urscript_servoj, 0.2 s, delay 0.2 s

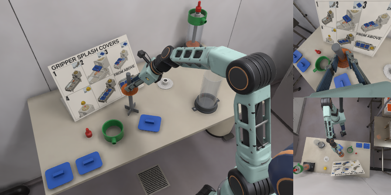R joints 28 21 13 102 43 32 107, 647 -72 194, 59 26 -76, 40 -92 -1, 31. Torso joints 330. Camera 55 435 999, 46 -47 -76, -73 -68 -1
servoj([0.4919, 0.3747, 0.2196, 1.7800, 0.7418, 0.5623, 1.8698])
rq_move(198)
set_torso([0.330])

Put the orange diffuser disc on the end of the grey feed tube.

servoj([0.5548, 0.4850, 0.3029, 1.8488, 0.8749, 0.4176, 1.6671])
rq_move(226)
